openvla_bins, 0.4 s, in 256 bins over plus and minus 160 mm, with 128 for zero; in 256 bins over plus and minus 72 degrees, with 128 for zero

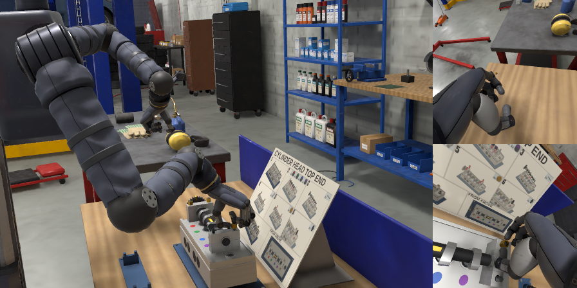R 48 220 1318, 5 97 23, 100 -6 4, 8, tips 18 31 106, 18 63 108, 6 43 74, -10 40 65, -21 39 59. L -170 -34 1706, 35 82 46, 78 2 -63, 12, tips 17 -28 106, 17 -66 108, 6 -44 74, -10 -40 66, -21 -39 59. Base. Camera 1452, -5 -97 -23

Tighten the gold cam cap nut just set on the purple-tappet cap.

129 128 130 124 56 111 19 128 128 128 128 128 128 128 128 128 128 128 129 128 128 128 128 128 128 128 128 128 31 128 128 128 128 128 128 128 128 128 128 128 128 128 128 128 128 128 128
